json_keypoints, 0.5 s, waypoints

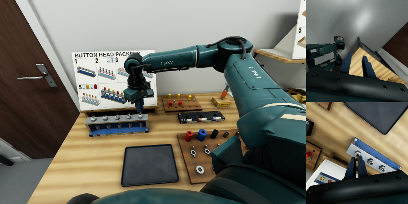R 465 -186 143, 0 -2 -100, -34 94 -2, 7. L 330 330 238, 1 1 -100, 100 0 1, 29. Base. Head -30 39. Camera 103 -43 493, 67 -39 -63, -51 -86 0
{"right": {"points": [465.5, -183.3, 263.3, 470.0, -198.6, 143.5, 460.7, -172.7, 143.0]}, "left": {"points": [328.9, 328.8, 357.7, 354.2, 329.6, 237.9, 304.9, 329.7, 237.6]}, "base": [0.0, 0.0, 0.000], "head": [-0.530, 0.680]}

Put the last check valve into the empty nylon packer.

{"right": {"points": [466.6, -180.3, 263.0, 471.1, -194.8, 143.2, 462.1, -169.8, 142.8]}, "left": {"points": [328.9, 328.8, 357.6, 354.2, 329.5, 237.8, 304.8, 329.6, 237.5]}, "base": [0.1, 0.0, 0.000]}
